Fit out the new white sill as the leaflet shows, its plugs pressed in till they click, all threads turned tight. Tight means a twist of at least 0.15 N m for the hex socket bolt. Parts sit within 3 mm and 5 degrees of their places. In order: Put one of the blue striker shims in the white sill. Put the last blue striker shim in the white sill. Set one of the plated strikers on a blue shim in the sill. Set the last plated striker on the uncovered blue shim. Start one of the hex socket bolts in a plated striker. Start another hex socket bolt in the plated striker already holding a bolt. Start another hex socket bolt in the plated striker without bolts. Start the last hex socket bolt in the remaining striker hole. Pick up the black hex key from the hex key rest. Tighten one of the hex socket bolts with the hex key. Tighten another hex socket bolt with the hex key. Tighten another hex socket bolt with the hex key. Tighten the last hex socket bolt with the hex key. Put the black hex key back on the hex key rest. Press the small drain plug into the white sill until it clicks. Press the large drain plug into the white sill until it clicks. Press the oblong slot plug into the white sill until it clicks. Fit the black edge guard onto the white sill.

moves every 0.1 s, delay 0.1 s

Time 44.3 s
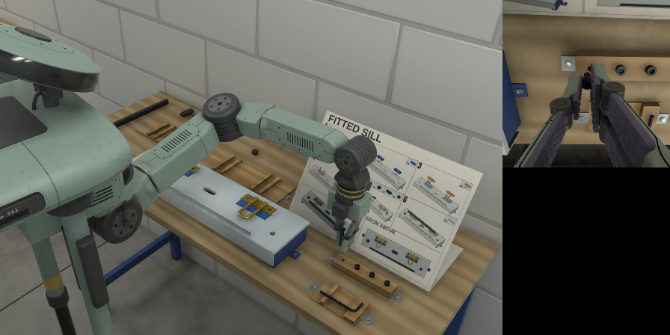C536 R554721485501600501577499437008e483672539

R467475527503481493500
R461488534503477491500e452492533
R458494536502475490500e450504535
R456497537502474490500e445503532
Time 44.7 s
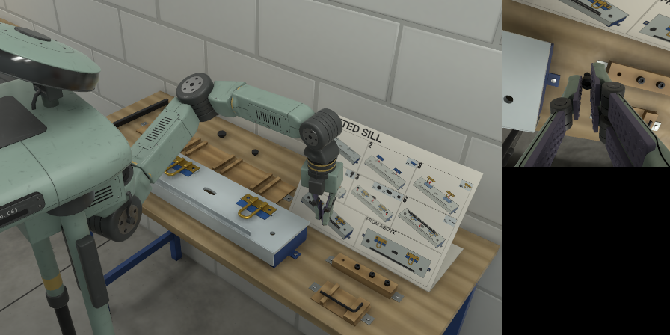C536 R540711496513599507592491461008e468663549

R456497538501474489500e439499527
R456497538500474489500e436499522
R455498538498473490500e433503519
R454498538497473491500e431506514
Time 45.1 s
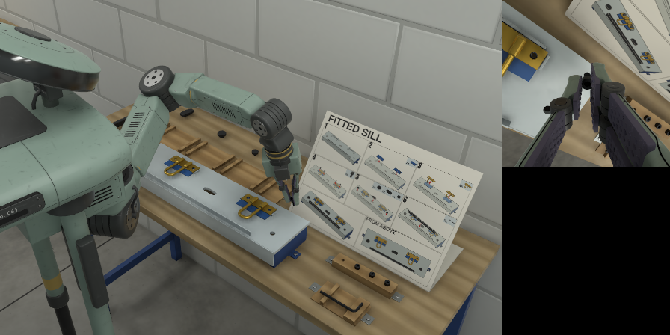C536 R522709512525596514597475496008e443664561

R454498538496474492500e431511510
R454498539494474493500
R454499538493474494500e429510497
R453499538492474496500e430510491
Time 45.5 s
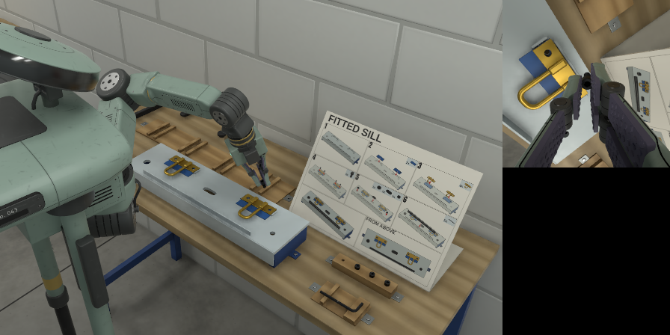C536 R503708528530594518588465533008e414668566

R454499537491474498500
R454499538490474500500
R454500538489474501500
R453500538489474503500
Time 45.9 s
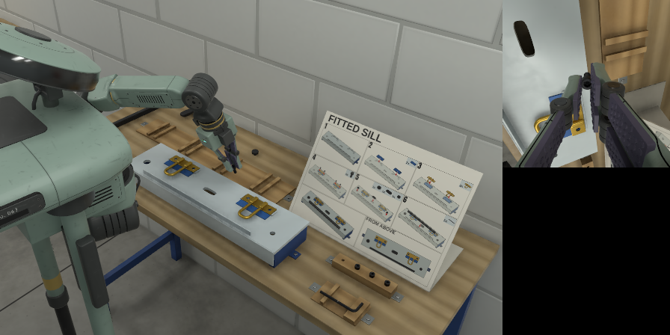C536 R484708544527595516567469567008e388673561

R455500537489474505500e463498478
R454500537489474507500e466483472
R454500537490474508500e471476471
R454500537491474508500e479480476
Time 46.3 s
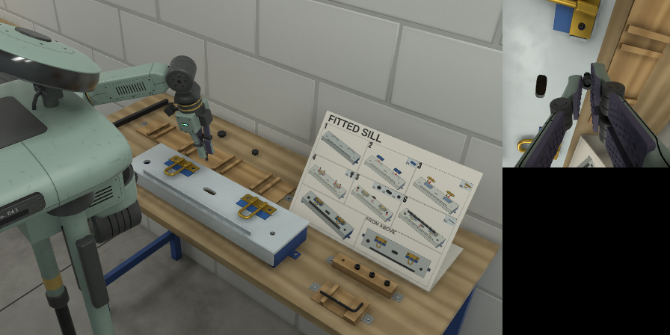C536 R465708559515598509539486591008e370673552

R456500536492474508500e486487483
R462500530494478508500e491491488
R470501524496482507500e495493492
R482504514498489504500
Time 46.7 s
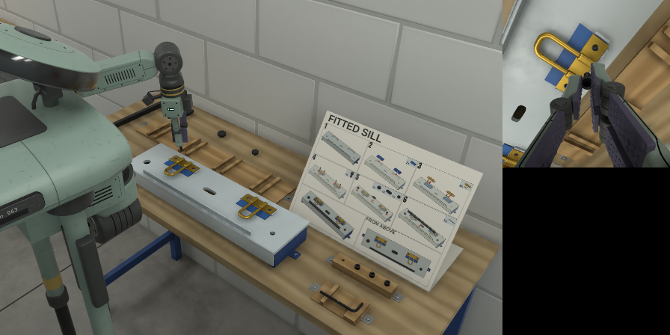C536 R448708573503600501507499600008e363667544

R492508507500495502500
R498507502
hold
R500500500
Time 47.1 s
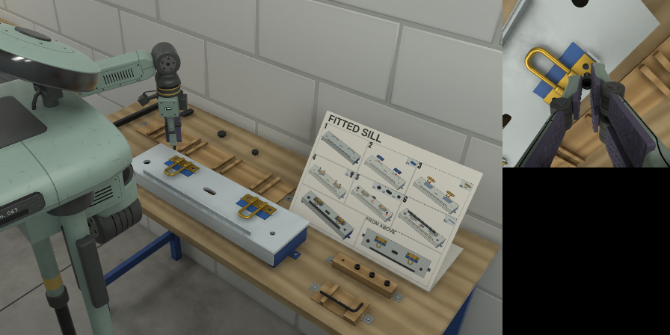C536 R445710576500600500500500600008e362667543

hold
R500501500
R500507500
R500514499
R501519499
